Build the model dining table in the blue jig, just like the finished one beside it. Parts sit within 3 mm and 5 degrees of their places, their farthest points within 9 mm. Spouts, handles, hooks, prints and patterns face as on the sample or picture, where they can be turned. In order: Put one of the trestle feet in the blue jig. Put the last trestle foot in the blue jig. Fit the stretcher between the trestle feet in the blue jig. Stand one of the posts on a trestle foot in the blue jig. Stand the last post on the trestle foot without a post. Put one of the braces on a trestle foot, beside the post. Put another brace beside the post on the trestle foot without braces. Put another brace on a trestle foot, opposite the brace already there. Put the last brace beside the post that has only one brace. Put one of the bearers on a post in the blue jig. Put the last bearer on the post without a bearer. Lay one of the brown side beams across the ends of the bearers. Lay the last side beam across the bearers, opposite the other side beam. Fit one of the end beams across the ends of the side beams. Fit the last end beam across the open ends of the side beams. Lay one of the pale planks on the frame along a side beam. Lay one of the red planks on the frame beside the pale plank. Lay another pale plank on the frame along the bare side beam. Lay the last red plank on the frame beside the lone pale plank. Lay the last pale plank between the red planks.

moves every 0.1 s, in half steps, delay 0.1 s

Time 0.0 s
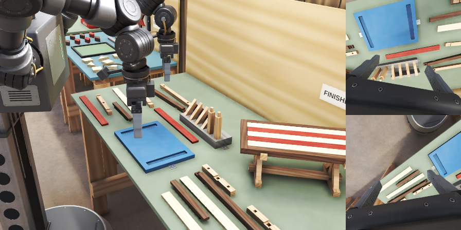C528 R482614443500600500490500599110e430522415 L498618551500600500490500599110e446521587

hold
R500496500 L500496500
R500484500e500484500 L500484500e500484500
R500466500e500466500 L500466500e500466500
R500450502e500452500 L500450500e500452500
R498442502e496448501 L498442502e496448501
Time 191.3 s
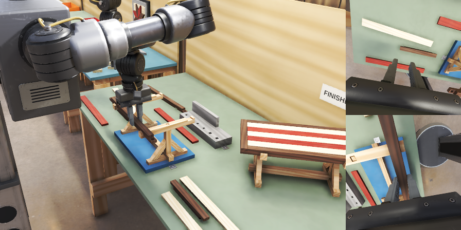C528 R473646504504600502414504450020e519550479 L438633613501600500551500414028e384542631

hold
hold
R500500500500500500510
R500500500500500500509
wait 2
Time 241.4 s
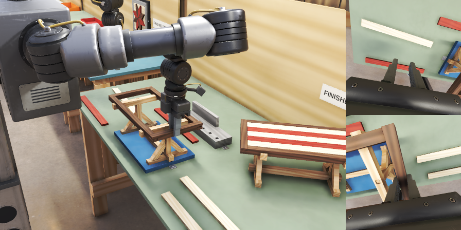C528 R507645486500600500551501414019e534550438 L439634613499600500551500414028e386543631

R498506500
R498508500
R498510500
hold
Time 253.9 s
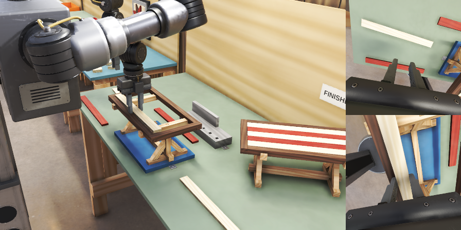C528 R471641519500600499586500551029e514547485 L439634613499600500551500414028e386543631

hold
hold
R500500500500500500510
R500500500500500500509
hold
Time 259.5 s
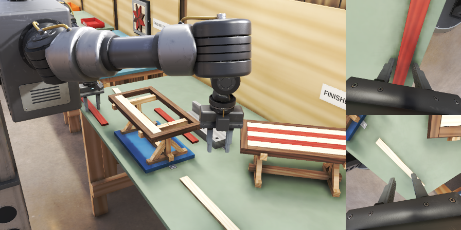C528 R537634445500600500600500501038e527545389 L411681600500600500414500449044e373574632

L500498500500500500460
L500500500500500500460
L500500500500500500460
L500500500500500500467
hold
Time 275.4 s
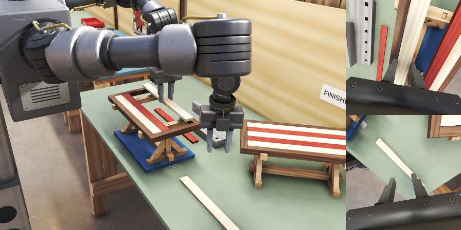C528 R537634445500600500600500501038e527545389 L498637533499600502414500449029e462544574

L498512500
L500512500
L500508498
L503504496
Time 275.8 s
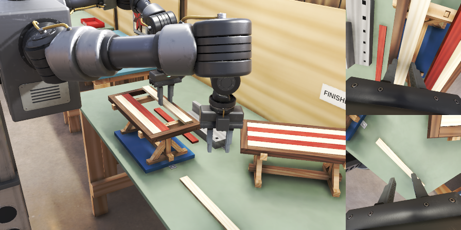C528 R537634445500600500600500501038e527545389 L498640533499600502414500449029e462546574

hold
L502500498
L500502500498500500500
L502502502
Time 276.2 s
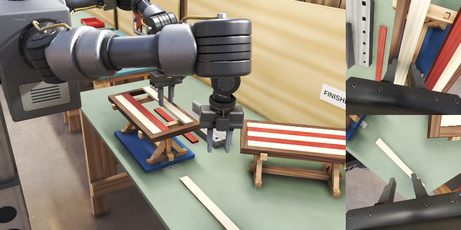C528 R537634445500600500600500501038e527545389 L498640532499600502414500449029e462546573

L501500504496500499500
hold
hold
hold
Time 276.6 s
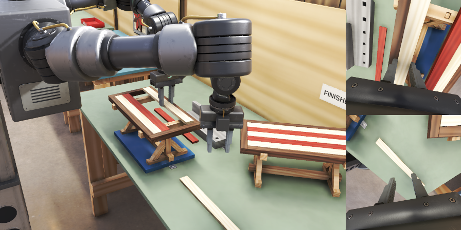C528 R537634445500600500600500501038e527545389 L499641533499600500414499449029e462547575

L500500500
L502502500
hold
L502502498
L502502498500502498500
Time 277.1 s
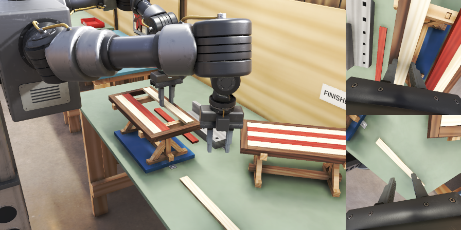C528 R537634445500600500600500501038e527545389 L499641533499600500414499449029e462547575

hold
L500500500
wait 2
L500500500500500500510
L500500500500500500509
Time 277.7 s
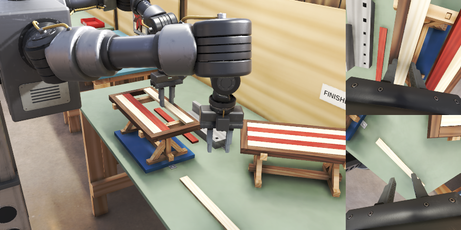C528 R537634445500600500600500501038e527545389 L499641532500600500414500449029e462547574

hold
hold
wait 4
L500488500
L504478503500500500505
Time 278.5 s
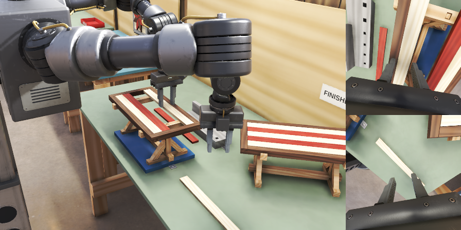C528 R537634445500600500600500501038e527545389 L499641532500600500414500449038e462547574

L514472511
L527476521
L546486535
L563496546
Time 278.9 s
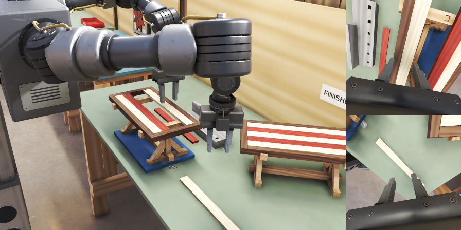C528 R537634445500600500600500501038e527545389 L502637534500600500414500449043e462544574

L566508547
L559516542
L542530528
L525542517
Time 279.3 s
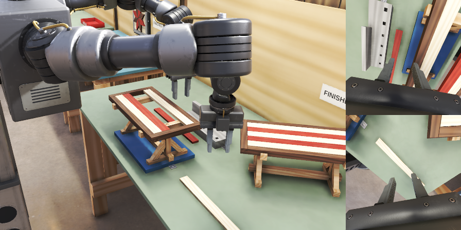C528 R537634445500600500600500501038e527545389 L514638543500600500414500449043e463546570

L514562513
L510576510
L511578508
L509564506
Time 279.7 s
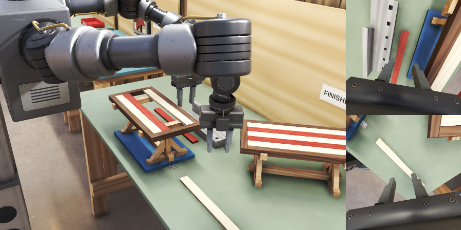C528 R537634445500600500600500501038e527545389 L518651546500600500414500449043e466557566

L506546503
L500528502
hold
L498504500
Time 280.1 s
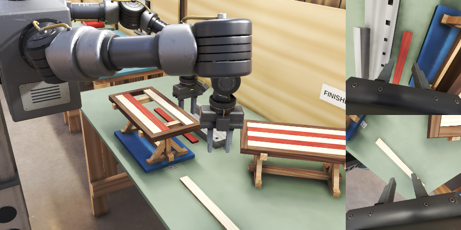C528 R537634445500600500600500501038e527545389 L519659547500600500414500449043e466562565

hold
hold
L494500509
L488498522
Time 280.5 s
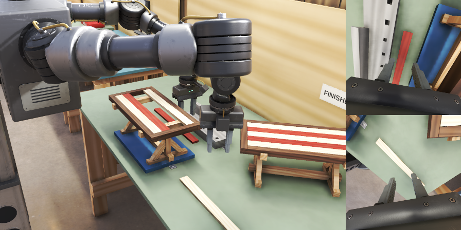C528 R537634445500600500600500501038e527545389 L519659547500600500414500449043e466562565

L476498542
L467498557
L464500562
L468502553
